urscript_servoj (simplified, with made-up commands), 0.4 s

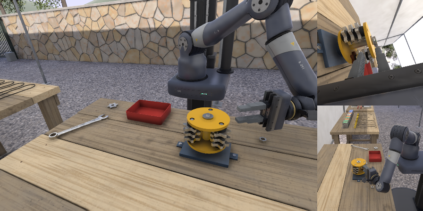R joints -57 71 69 -69 106 54, 458 250 939, 51 -86 0, 0 0 100, 26. Torso joints 519. Base. Camera 947 231 1210, -80 -39 -46, -41 91 -7
servoj([-0.9971, 1.2445, 1.2125, -1.1966, 1.8566, 0.9397])
rq_move(194)
set_torso([0.519])
set_base([0.000, 0.000, 0.0000])

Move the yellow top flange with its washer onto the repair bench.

servoj([-0.9710, 1.2323, 1.2458, -1.2131, 1.8310, 0.9528])
set_base([0.000, 0.000, 0.0001])
